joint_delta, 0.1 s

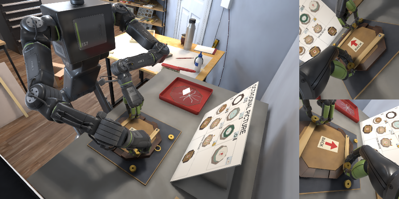R joints 60 25 -45 52 84 -79 -66, 597 -181 51, 0 -1 -100, 19 98 -1, 16, tips 14 31 124, 24 61 125, 6 63 125, -9 40 60, -21 39 54. L joints 62 12 -84 106 26 -90 79, 435 -60 51, 0 0 -100, -99 16 0, 16, tips 16 -31 124, 24 -63 125, 6 -62 125, -10 -40 61, -21 -40 55. Torso joints 462. Base. Camera 879 -453 632, -50 59 -64, 74 67 4

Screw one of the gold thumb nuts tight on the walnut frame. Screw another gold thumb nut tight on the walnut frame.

R428556518677384607817484t503524491i498488495m499488494r500500499l500500498 L521534487514536583418485t501482494i499508497m500509496r500500498l500500499 T499 B500500500
